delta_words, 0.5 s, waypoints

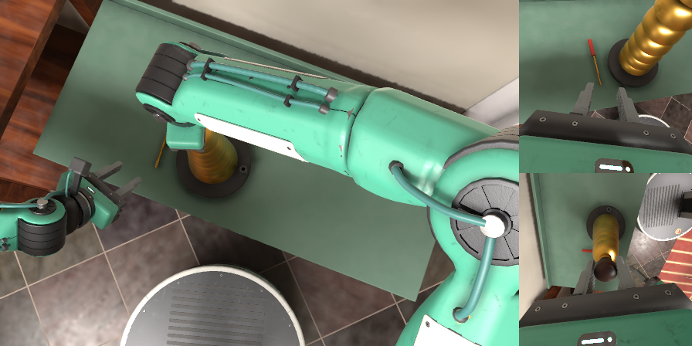R -95 740 183, -1 100 1, -3 1 -100, 33. L -254 925 129, 40 77 50, 78 0 -63, 38. Base. Camera 1081, 1 99 14, 100 -1 0

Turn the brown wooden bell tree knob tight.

R right 1 ccw 2 tipright 1 open 11 L right 0 B500500500
